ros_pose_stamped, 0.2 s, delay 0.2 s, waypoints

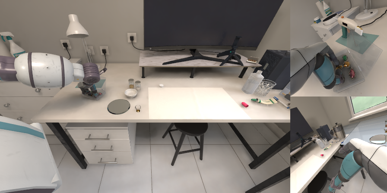R 720 -212 146, 35 75 -57, 91 -41 1, 119, tips 21 -14 152, 30 129 154, 6 130 155. L 432 770 7, 12 8 -99, 37 -93 -3, 7, tips 24 -38 133, 27 -75 136, 9 -55 80. Camera 240 61 488, 56 56 -61, 71 -71 0
right_pose: {position: {x: 0.7199, y: -0.2120, z: 0.1462}, orientation: {x: -0.743, y: -0.482, z: -0.395, w: 0.246}}
right_gripper: {position: 0.1190}
right_thumb: {thumb_x: 0.0214, thumb_y: -0.0139, thumb_z: 0.1518}
right_index: {index_x: 0.0297, index_y: 0.1289, index_z: 0.1538}
right_middle: {middle_x: 0.0057, middle_y: 0.1297, middle_z: 0.1546}
left_pose: {position: {x: 0.4324, y: 0.7703, z: 0.0073}, orientation: {x: -0.980, y: -0.185, z: -0.067, w: 0.027}}
left_gripper: {position: 0.0069}
left_thumb: {thumb_x: 0.0241, thumb_y: -0.0376, thumb_z: 0.1334}
left_index: {index_x: 0.0266, index_y: -0.0745, index_z: 0.1355}
left_middle: {middle_x: 0.0088, middle_y: -0.0553, middle_z: 0.0804}

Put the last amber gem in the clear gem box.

right_pose: {position: {x: 0.7199, y: -0.2121, z: 0.1463}, orientation: {x: -0.743, y: -0.481, z: -0.395, w: 0.246}}
right_thumb: {thumb_x: 0.0214, thumb_y: -0.0135, thumb_z: 0.1516}
right_index: {index_x: 0.0297, index_y: 0.1300, index_z: 0.1537}
right_middle: {middle_x: 0.0058, middle_y: 0.1299, middle_z: 0.1546}
left_pose: {position: {x: 0.4324, y: 0.7702, z: 0.0070}, orientation: {x: -0.980, y: -0.185, z: -0.067, w: 0.028}}
left_gripper: {position: 0.0000}
left_thumb: {thumb_x: 0.0246, thumb_y: -0.0396, thumb_z: 0.1324}
left_index: {index_x: 0.0277, index_y: -0.0707, index_z: 0.1341}
left_middle: {middle_x: 0.0088, middle_y: -0.0553, middle_z: 0.0803}
